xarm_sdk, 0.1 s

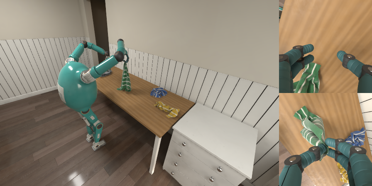R 510 -170 1240, 30 0 -95, 88 -39 28, 0, tips 0 -6 144, 12 7 146, -12 7 146. L 481 192 1030, 2 -1 -100, 90 43 1, 45, tips 0 31 146, 12 -31 147, -12 -30 146. Base. Camera -407 -1263 1666, 63 58 -52, 70 -72 5
right.set_servo_cartesian([509.6, -170.3, 1240.5, 163.8, -6.7, 68.1])
right.set_gripper_position(0)
right.move_thumb(0.0, -6.0, 143.5)
right.move_index(11.5, 7.4, 145.5)
right.move_middle(-11.5, 7.1, 145.9)
left.set_servo_cartesian([480.7, 191.7, 1030.4, 179.3, 0.9, 115.2])
left.set_gripper_position(302)
left.move_thumb(0.0, 31.4, 145.5)
left.move_index(11.5, -30.5, 146.6)
left.move_middle(-11.5, -30.4, 146.5)
base.move(0.0, 0.0, 0.0)

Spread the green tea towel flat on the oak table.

right.set_servo_cartesian([509.4, -187.2, 1223.4, 164.6, -6.1, 68.0])
right.move_thumb(0.0, 2.6, 139.5)
right.move_index(11.5, 0.7, 143.1)
right.move_middle(-11.5, -0.7, 142.7)
left.set_servo_cartesian([483.2, 176.6, 1018.4, 179.4, 1.1, 118.0])
left.set_gripper_position(300)
left.move_thumb(0.0, 31.4, 145.8)
left.move_index(11.5, -30.4, 147.2)
left.move_middle(-11.5, -30.2, 147.0)
base.move(0.0, -0.1, 0.0)
